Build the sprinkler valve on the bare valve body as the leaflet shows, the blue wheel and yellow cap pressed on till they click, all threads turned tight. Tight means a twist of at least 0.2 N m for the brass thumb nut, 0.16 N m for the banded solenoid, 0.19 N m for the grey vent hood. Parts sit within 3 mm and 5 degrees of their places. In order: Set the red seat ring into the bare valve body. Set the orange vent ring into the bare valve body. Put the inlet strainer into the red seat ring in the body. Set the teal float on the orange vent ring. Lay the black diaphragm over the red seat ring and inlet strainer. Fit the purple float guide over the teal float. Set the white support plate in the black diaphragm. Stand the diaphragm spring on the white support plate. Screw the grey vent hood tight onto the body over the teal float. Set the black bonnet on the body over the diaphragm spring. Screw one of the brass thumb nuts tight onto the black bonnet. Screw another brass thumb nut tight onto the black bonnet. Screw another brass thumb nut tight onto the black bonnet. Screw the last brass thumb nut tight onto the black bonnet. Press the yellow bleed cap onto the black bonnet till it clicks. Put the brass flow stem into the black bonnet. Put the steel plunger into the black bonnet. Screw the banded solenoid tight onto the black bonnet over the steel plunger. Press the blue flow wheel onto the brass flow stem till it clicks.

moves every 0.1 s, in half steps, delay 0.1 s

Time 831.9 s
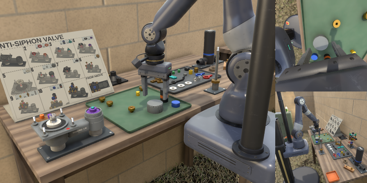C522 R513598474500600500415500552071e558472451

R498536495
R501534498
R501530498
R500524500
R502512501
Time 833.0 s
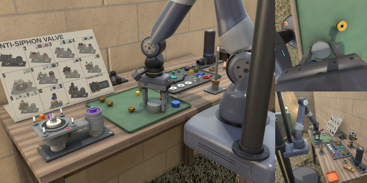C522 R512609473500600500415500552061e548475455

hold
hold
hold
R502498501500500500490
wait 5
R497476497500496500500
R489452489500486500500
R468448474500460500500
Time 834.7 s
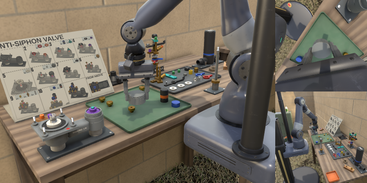C522 R494593459501600500401501485058e552473447

R424456443500414500500
R426458444497414501500
R426458444497414501500
R428458444500416500500
R436466450500426500500
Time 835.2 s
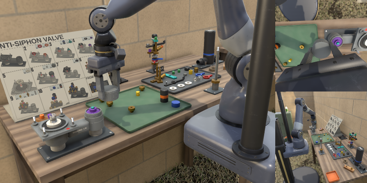C522 R475582445500600500438500422058e544475442

R449478460500440500500
R469500476499460502500
R484518487499480502500
R495516496
R500504500500498500500
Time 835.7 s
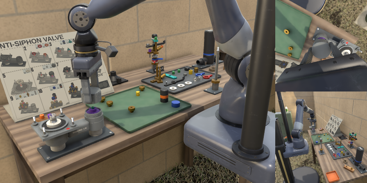C522 R462580435500600501482501402058e536479438

hold
hold
R502512501
R502526501
R502528501
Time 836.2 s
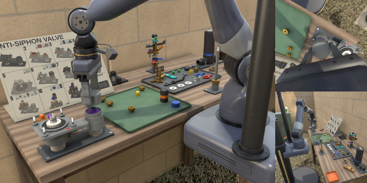C522 R462583435500600501483501402058e535480438

R502524501
R502522501
R502520501
hold
R502504501
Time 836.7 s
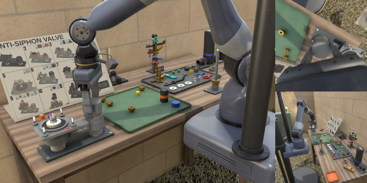C522 R462588435500600500483501402058e532482438

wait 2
R502504501499546502500
R502504501499592502500
R501504503501610503500
R498502504503612503500
R498502504501610503500
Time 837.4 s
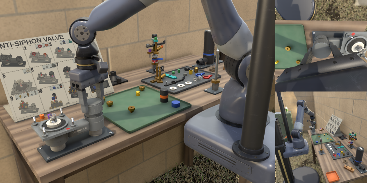C522 R463589435501600500434500425057e532482438

R498502506499610502500
R500502506499612502500
R500502504500612500500
R502502505500612500500
R502504505500610500500
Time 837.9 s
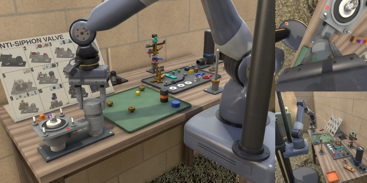C522 R462589435500600500400500509057e532482438

R502504505502610501500
R502504505502610501500
R505504504499612502500
R505504504499612502500
R503504503500610500500
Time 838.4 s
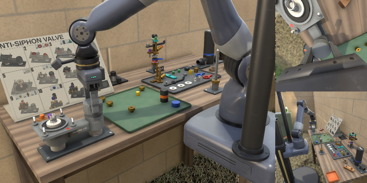C522 R462589435500600500468500595057e532482438

R504504502500612500500
R504504502500610500500
R504506502500612500500
R504506502500612500500
R503506499501612503500
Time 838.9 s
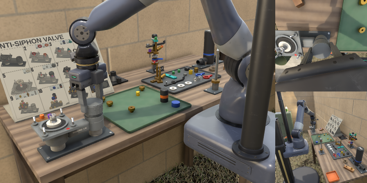C522 R462589435500600500565500576057e532482438

R503506499501612503500
R503506499500610500500
R501506498500610500500
R501506498500612500500
R500506500500612500500
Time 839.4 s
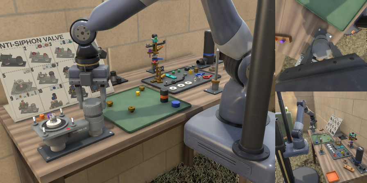C522 R462589435500600500598500481057e532482438

R498506499500610500500
R498506499501610503500
R498506499501604503500
R497506501500566500500
R497506501
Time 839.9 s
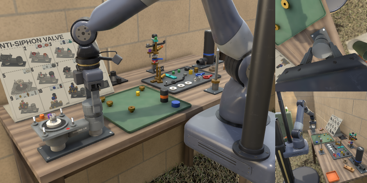C522 R463589435500600500536501407057e532482438

hold
hold
R497506501500500500510
R497506501500500500507
hold
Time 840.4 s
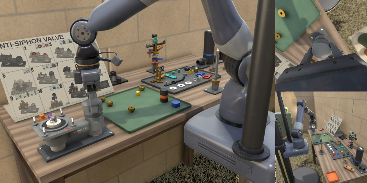C522 R462589435500600501526500403063e532482438

hold
R504498502500476500500
R504498502500432500500
R503498499500400500500
R503498499500390500500
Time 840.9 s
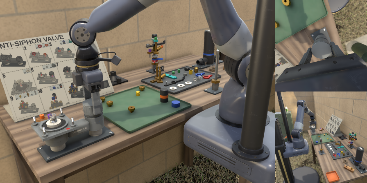C522 R462590435500600501556500417064e532482438

R504496502500390500500
R504496502500392500500
R504498500500392500500
R504498500501390498500
R502498501501390498500
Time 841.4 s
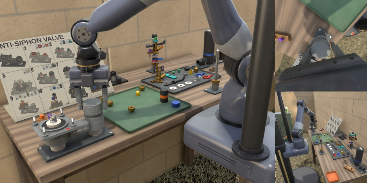C522 R463589435500600500600500508064e532482438

R502498501500392500500
R504498502500390500500
R502498501501388498500
R502500501501390498500
R502500501500392500500
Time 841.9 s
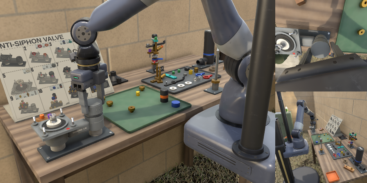C522 R463589435500600500543500590064e532482438

R502498501500390500500
R502498501501392498500
R503500499501390498500
R503500499500390500500
R502498501500390500500
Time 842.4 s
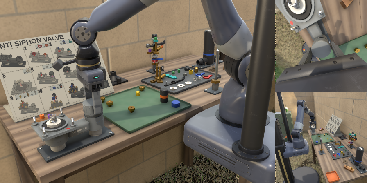C522 R463589435500600500444500583064e532482438

R502498501500392500500
R502498501500390500500
R502498501501390498500
R502500501501392498500
R502500501500390500500
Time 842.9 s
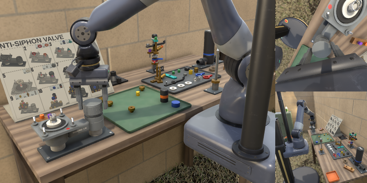C522 R463589435501600500400501494064e532482438

R502498501500390500500
R502498501500390500500
R502500501500390500500
R504500502500390500500
R502498501500416500500
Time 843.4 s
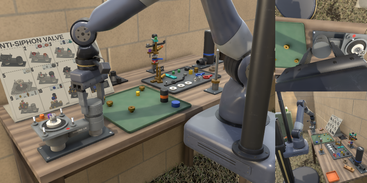C522 R463589435500600500447500415064e532482438

R502498501500460500500
hold
hold
R502498501500500500484
hold
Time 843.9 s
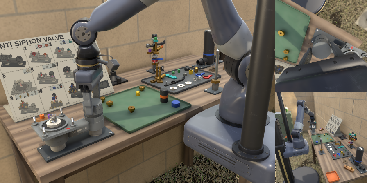C522 R463589435500600500483500402064e532482438

hold
hold
R501498503500526500500
R501498503500570500500
R501500503499600502500
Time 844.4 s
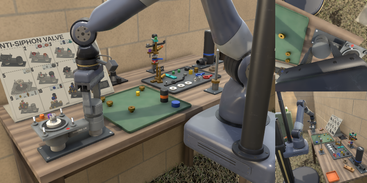C522 R463589435500600500469500405057e532482438

R501500503499610502500
R503500503499612502500
R503500503499612502500
R503500503501610503500
R505500504501612503500
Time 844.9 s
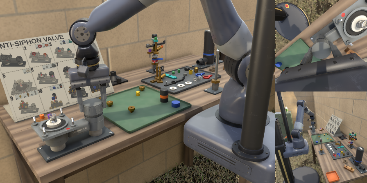C522 R462589434501600500403501477057e532482438

R505500504501614503500
R507500505501610503500
R507500505502612501500
R507500505502612501500
R507500505502612501500
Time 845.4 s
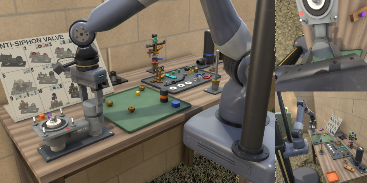C522 R462589435500600499425501566057e532482438

R509500504502612501500
R509500504502612501500
R510500502502612501500
R510500502502612501500
R510500502500610500500
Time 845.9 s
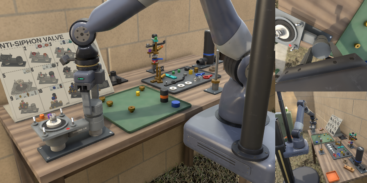C522 R462590435500600499529501596057e532482438

R509500499500612500500
R509500499500612500500
R509500499500610500500
R507500499500612500500
R507500499500612500500
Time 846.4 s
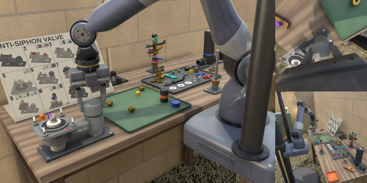C522 R462590435500600500597500522057e532482438

R505500498500610500500
R505500498500612500500
R505500498499612502500
R503500497499612502500
R503500499499612502500
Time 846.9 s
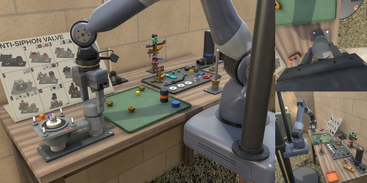C522 R463590435500600500569500428057e532482438

R503498499501586503500
R503498499502540501500
hold
R502498501
hold
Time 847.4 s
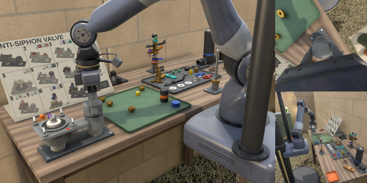C522 R463590435501600500526500403057e532482438

R502498501501500503510
R502498501501500503507
hold
R502500501500500500500
R502500501500476500500
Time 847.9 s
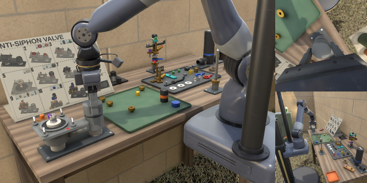C522 R463590435500600500526500403064e532482438

R502498501500430500500
R502498501501400498500
R502498501501392498500
R500498500500392500500
R502498501500390500500
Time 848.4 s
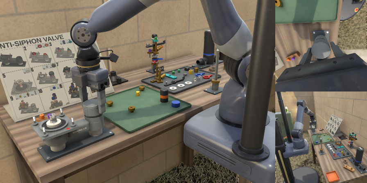C522 R463590435500600500579500439064e532482438

R502500501500390500500
R502500501500390500500
R502498501500392500500
R502498501500390500500
R502498501501390498500
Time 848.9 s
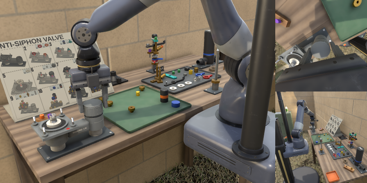C522 R463590435500600500588500547064e532482438

R502500501501392498500
R502500501500390500500
R502498501500390500500
R502498501500388500500
R502498501500390500500
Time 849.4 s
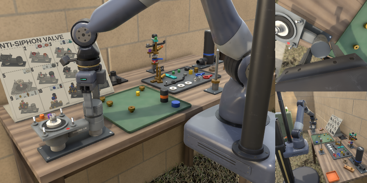C522 R463590435500600500504500600064e532482438

R502498501501390498500
R502498501501392498500
R503500499500392500500
R502500501500390500500
R502498501500390500500
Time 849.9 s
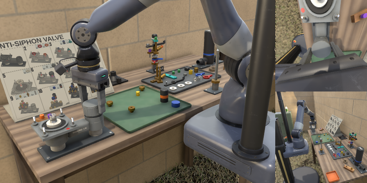C522 R463590435500600500415500553064e532482438

R502498501500390500500
R504498502500390500500
R502500501500390500500
R502500501500390500500
R502498501500390500500
